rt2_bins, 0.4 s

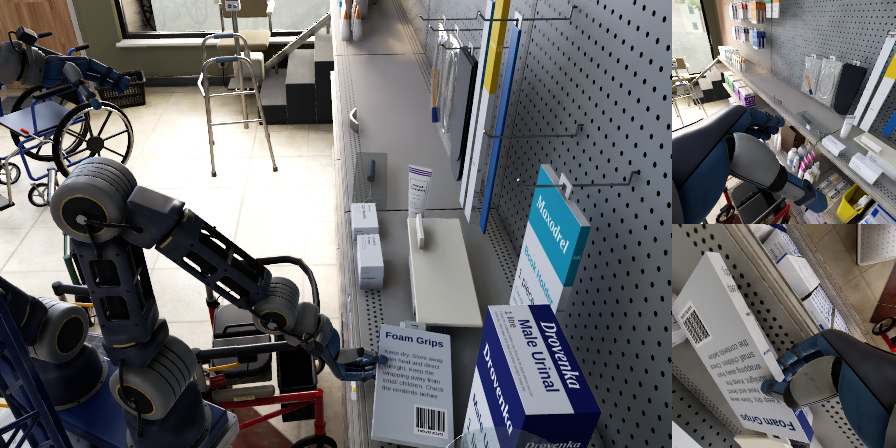R 368 -501 61, 44 -89 -12, -12 7 -99, 9, tips 14 27 104, 17 49 106, 3 47 105, -11 45 102. L 435 62 443, 21 -77 -61, -97 -25 -2, 81, tips 13 10 103, 18 -89 104, 3 -89 105, -11 -90 102. Camera -261 -724 837, 73 36 -58, 43 -90 -1

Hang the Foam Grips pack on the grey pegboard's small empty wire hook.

0 141 135 170 110 104 120 255 128 128 128 128 128 128 128 128 128 128 128 128 128 128 128 128 128 128 0 128 128 128 128 128 128 128 128 128 128 128 128
